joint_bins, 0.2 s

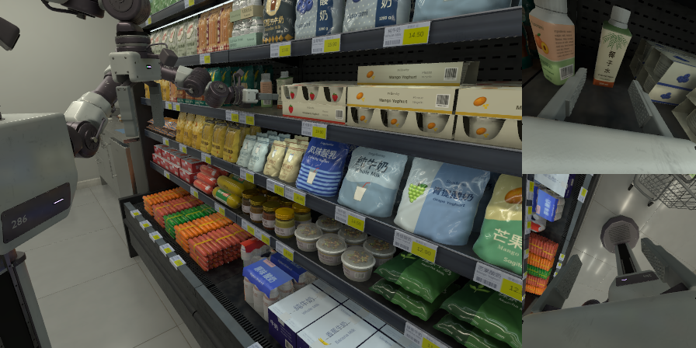R joints 161 -4 -117 90 -51 71 -167, 373 64 831, 0 0 -100, 0 -100 0, 104. L joints -2 126 -19 101 -14 -40 -39, 549 703 829, 74 66 -11, 67 -74 0, 72. Torso joints 713. Camera 715 -546 929, -16 94 -31, 99 16 -4

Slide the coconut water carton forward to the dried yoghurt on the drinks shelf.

128 128 128 128 128 128 128 255 119 126 135 121 128 127 128 177 128
